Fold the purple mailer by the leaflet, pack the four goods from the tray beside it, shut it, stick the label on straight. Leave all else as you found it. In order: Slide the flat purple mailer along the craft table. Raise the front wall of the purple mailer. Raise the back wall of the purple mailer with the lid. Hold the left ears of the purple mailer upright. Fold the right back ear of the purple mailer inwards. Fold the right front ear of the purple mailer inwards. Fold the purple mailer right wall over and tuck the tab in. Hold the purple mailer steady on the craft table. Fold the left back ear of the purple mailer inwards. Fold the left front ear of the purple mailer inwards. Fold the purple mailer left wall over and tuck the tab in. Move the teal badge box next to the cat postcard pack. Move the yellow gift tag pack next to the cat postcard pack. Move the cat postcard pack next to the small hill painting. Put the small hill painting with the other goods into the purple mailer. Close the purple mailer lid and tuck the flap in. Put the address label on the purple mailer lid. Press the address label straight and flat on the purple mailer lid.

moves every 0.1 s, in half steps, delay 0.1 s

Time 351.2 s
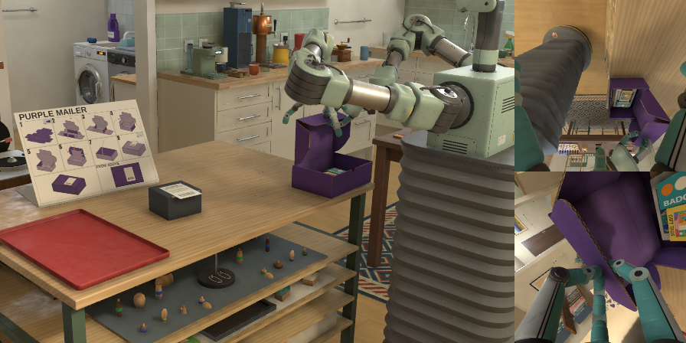C517 R568614774438557553465541416016t500485642i519511649m489504641e639542790 L555603696514598516403511520142t500609627i595445629m405445629e538559619

Rt500474506i520511504m483512507
Rt500476503i517509501m484514507
R502500499500500500500t500478500i513508499m485517505
Rt500481498i513507498m486519503
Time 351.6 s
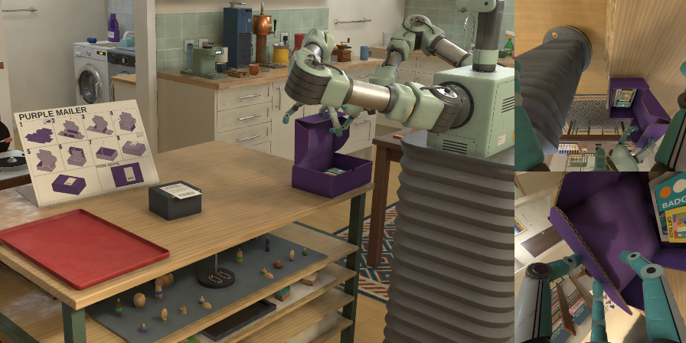C517 R568614774438557553465541416068t500455647i541523652m469513648e640542790 L556603696514598516403511520142t500609627i595445629m405445629e538559618

Rt500489498i513507497m489519500
R503502501t500495499i510506497m493516497
Rm496511495
Rm494507495
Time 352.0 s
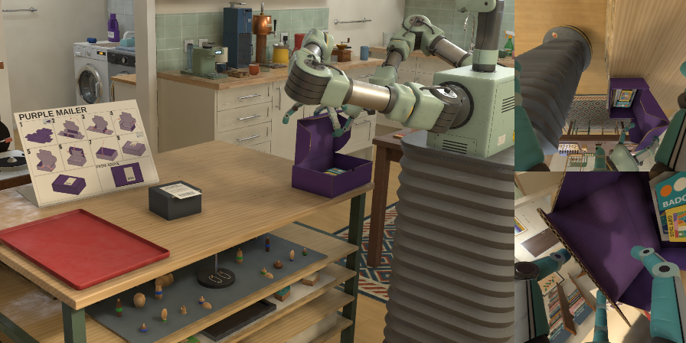C517 R568614774438557553465541416096t500444646i553530650m457528648e639542790 L555603696514598516403511520142t500609627i595445629m405445629e538559618

Rm492502495
Rm487499495
Rt500501500m482498495
Rm491499499
